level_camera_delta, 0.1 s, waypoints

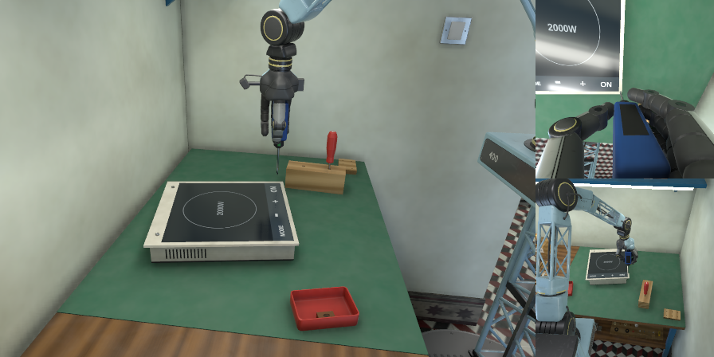R 36 328 994, -1 99 11, -7 -11 99, 36, tips 0 -27 175, 30 13 174, 0 31 179, -30 30 179. Base. Camera 557, 2 43 90, 100 -4 0

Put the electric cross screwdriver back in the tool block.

R557501589501508499486t500528488i500500500m500480494r500480494 B500500500
